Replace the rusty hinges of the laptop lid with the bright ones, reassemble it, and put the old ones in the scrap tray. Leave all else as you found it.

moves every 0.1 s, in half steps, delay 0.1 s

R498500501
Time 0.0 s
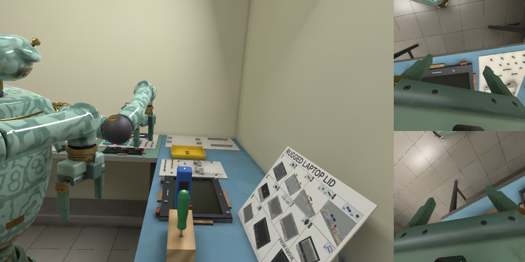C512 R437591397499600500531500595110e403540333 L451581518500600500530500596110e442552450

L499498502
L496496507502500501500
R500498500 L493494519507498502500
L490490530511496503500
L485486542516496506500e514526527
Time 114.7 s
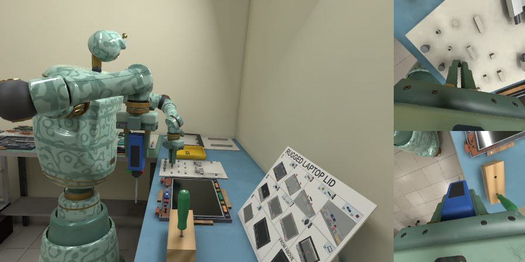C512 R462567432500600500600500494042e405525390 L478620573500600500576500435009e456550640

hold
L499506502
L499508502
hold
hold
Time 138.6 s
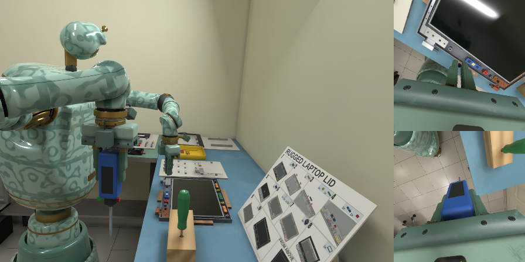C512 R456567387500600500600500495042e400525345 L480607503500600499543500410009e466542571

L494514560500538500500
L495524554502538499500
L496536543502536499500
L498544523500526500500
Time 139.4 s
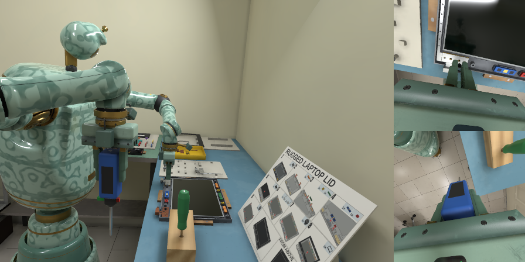C512 R457567387500600500600500495042e400525345 L479618517500600500507500400009e460544584

hold
hold
L500508500
L500518500
L500520500
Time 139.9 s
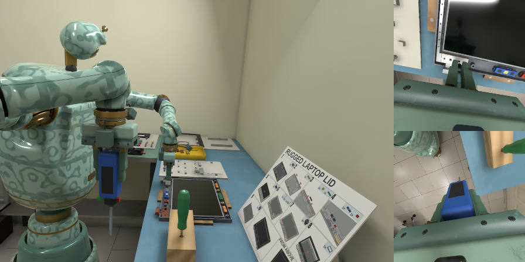C512 R456567387500600500600500495042e400525345 L479620517500600500507500400009e460545584

L500516500
L498508501
hold
hold
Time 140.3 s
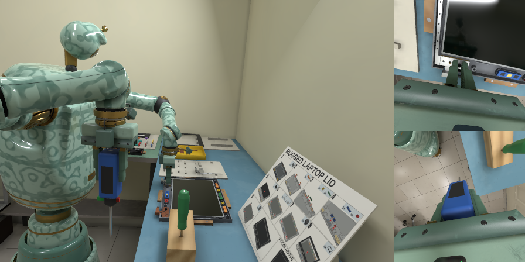C512 R456567387500600500600500495042e400525345 L479622517500600500507500400009e460547583

L498500501500500500510
L498498501500500500507
hold
hold
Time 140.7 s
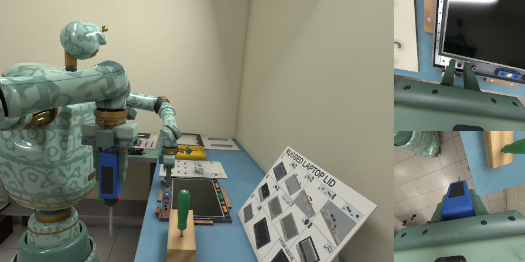C512 R456567387500600500600500495042e400525345 L479622517500600499507499400015e460547583

hold
L500498500
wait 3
L500472500
L500446492
L501436466
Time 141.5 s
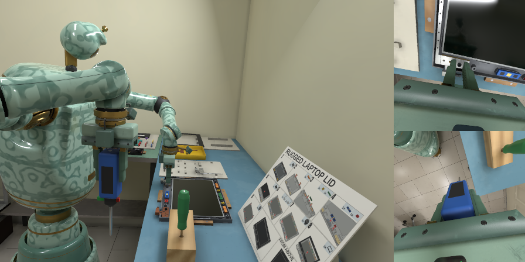C512 R457567387500600500600500495042e400525345 L479620517500600500507500400016e460546584

L503442437
L505460415
L506478405
L505490401
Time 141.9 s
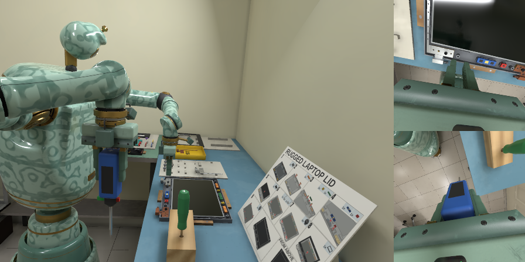C512 R456567387500600500600500495042e400525345 L480609505500600500507500400016e465541574

L504496399
L506498398
L506496398
L505500401
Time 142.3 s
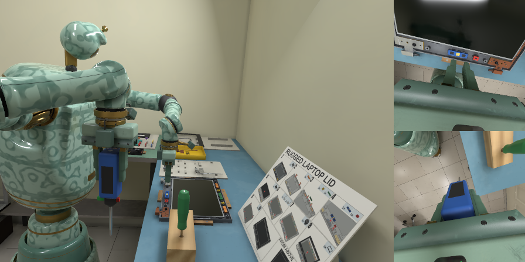C512 R456567387500600500600500495042e400525345 L481607483499600500507500400016e471541554

L505506403
L504520413
L503532430
L502540462
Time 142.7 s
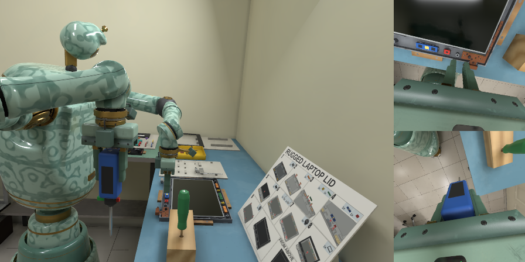C512 R456567387500600500600500495042e400525345 L483609463499600500507500400016e471543533

L503540489
L502526501
L501510502
hold
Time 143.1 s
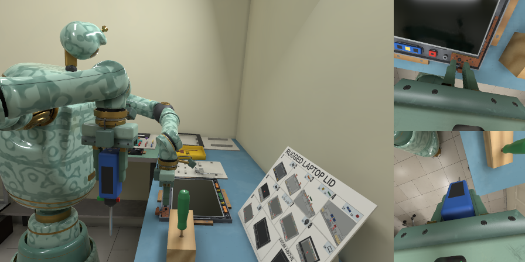C512 R457567387500600500600500495042e400525345 L483616458499600500507500400016e470548527

hold
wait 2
L499498502
hold
hold
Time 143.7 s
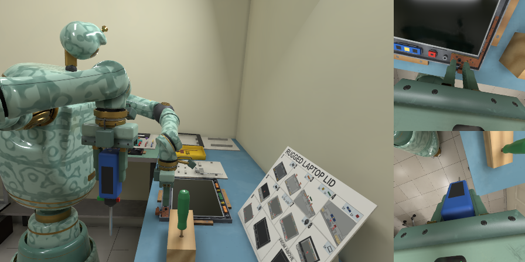C512 R456567387500600500600500495042e400525345 L483617458500600500507500400016e470548528

hold
L500512500
L502524499
L500528500
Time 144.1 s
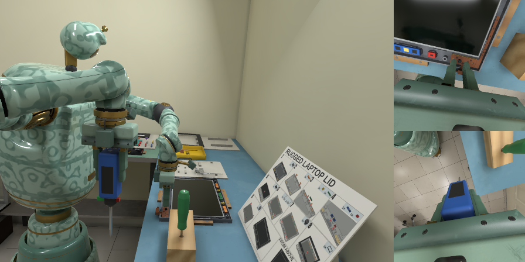C512 R456567387500600500600500495042e400525345 L483618458500600500507500400016e470549528

L500522500
L498512501
hold
L498498501500500500492
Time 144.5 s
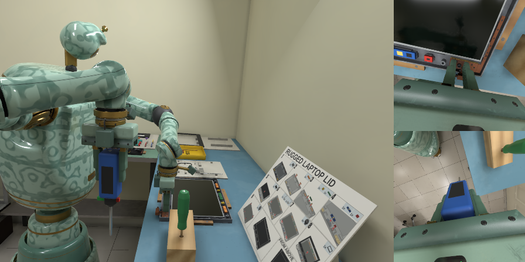C512 R456567387500600500600500495042e400525345 L483622458500600500507500400015e469551527

hold
hold
hold
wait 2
L498486501
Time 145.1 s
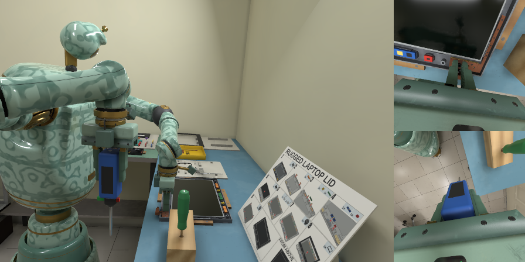C512 R456567387500600500600500495042e400525345 L483622458500600500507500400008e469551527

L499470502500498500500
L500454506500486500500
L500448515500472500500
L498450528500464500500
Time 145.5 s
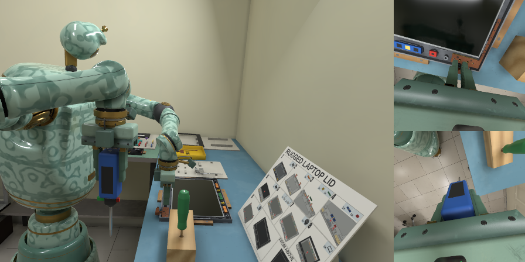C512 R456567387500600500600500495042e400525345 L483615459500600500514500401008e470548528

L495458541500462500500
L495470554500462500500
L494480560500462500500
L495490562500462500500
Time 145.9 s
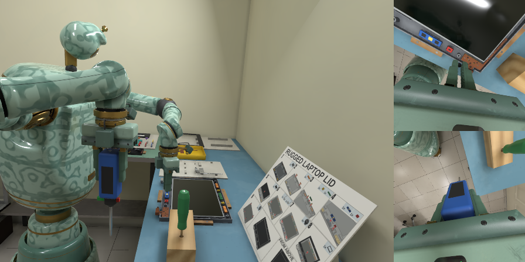C512 R456567387500600500600500495042e400525345 L482607468500600499541499409008e472544537

L495494562500462500500
L493498562501462502500
L493500562502464501500
L493500562502464499500
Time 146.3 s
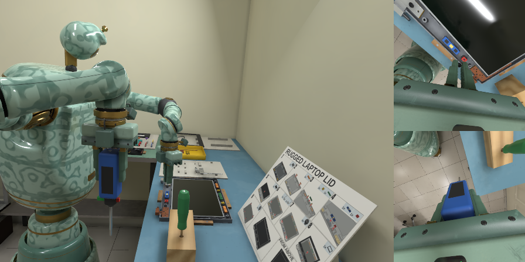C512 R456567387500600500600500495042e400525345 L481606481500600499565499424008e471545551

L495500562500462500500
L495500564500462500500
L493500564500462500500
L493500562500462500500
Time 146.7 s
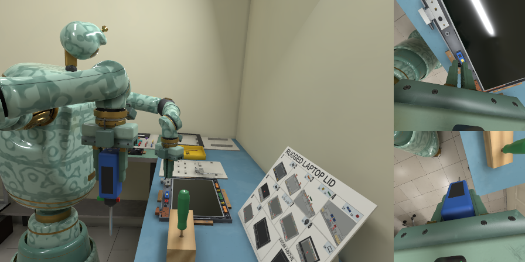C512 R457567387500600500600500495042e400525345 L480606495500600500583499445008e468547564

L495498562501464502500
L495500562501464502500
L493504562500462500500
L493508562500462500500
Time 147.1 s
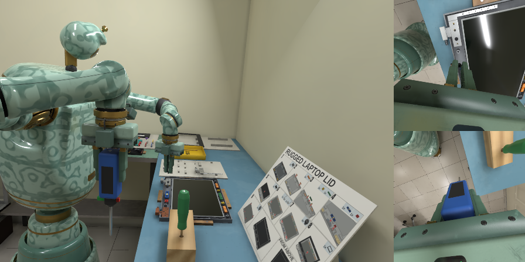C512 R457567387500600500600500495042e400525345 L479607508500600499595500470008e463548576

L494512560500462500500
L495524554502462499500
L496536545502466499500
L497544526500476500500
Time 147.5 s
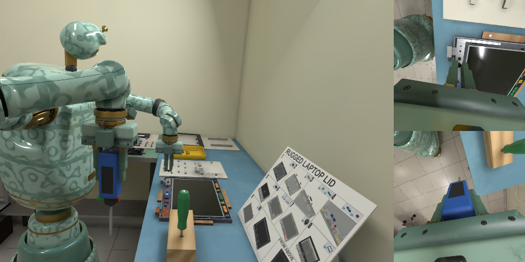C512 R456567387500600500600500495042e400525345 L478611520500600500600500498008e456551587

L499544511500486500500
L498526501
hold
L500500500
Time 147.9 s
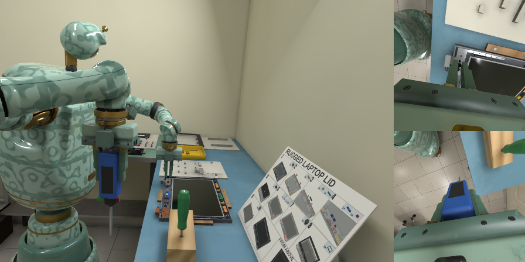C512 R457567387500600500600500495042e400525345 L478618522500600500600500507008e453555589

hold
hold
L500508500
L502518499
L500520500
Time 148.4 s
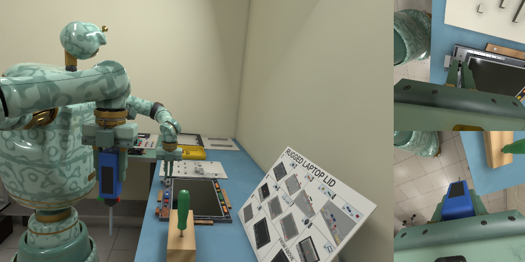C512 R456567387500600500600500495042e400525345 L478619522500600500600500507008e453556589

L498516501
L498510501
hold
hold
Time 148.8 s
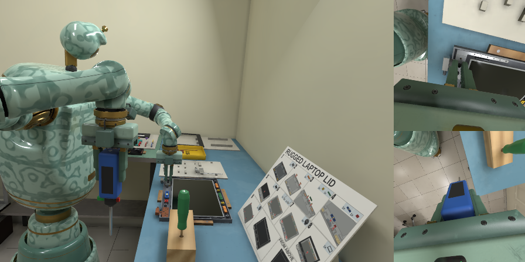C512 R456567387500600500600500495042e400525345 L479622522500600500600500507009e453558589

hold
L500500500500500500507
L500498500
L500496500
hold
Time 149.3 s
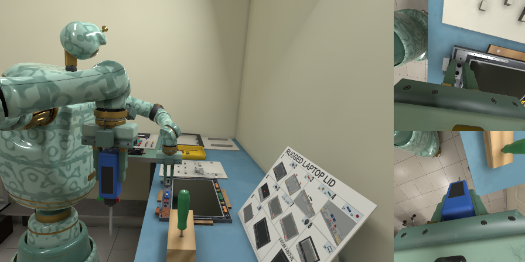C512 R456567387500600500600500495042e400525345 L479622522500600500600500507015e453558589

hold
hold
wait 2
L500474500
L498446492
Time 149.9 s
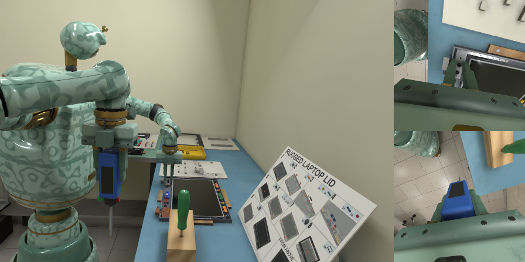C512 R456567387500600500600500495042e400525345 L479622522500600500600500507015e453557589

L496436466
L497440438500500500506
L497458416
L496478405
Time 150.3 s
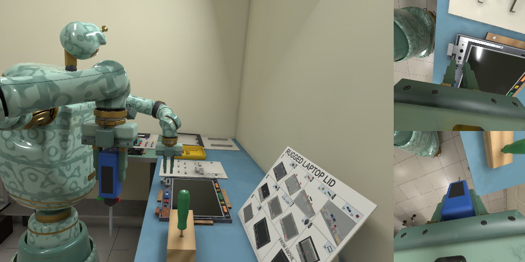C512 R456567387500600500600500495042e400525345 L478610515501600500600499507022e458553584

L496490399
L496494399
L496496399
L495496402
